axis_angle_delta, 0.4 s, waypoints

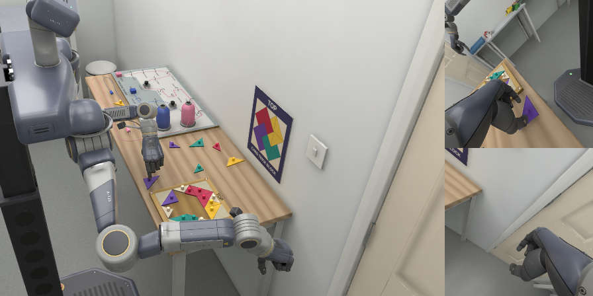R 476 -559 143, 0 0 -100, 100 0 0, 18, tips 15 24 125, 15 70 126, 7 43 74, -10 40 66, -22 39 60. L 330 76 50, 0 0 -100, 18 98 0, 17, tips 15 -24 124, 15 -70 125, 7 -43 74, -10 -40 66, -22 -39 60. Base. Camera -54 -1153 1094, 40 71 -58, 89 -44 8

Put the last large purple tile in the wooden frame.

right position: 0.0 0.0 0.0; gripper: 1.8; thumb: 0.0 0.0 0.0; index: 0.0 0.0 0.0; middle: 0.0 0.0 0.0; ring: 0.0 0.0 0.0; little: 0.1 0.0 -0.1
left position: 0.0 0.1 -2.5; rotation: 0.67 -0.19 -0.72 0.7; gripper: 0.3; thumb: 0.0 -0.8 0.0; index: 0.0 1.0 0.0; middle: 0.0 0.0 0.0; ring: 0.0 0.0 0.0; little: 0.0 0.0 0.0
base: 0.0 0.0 0.0
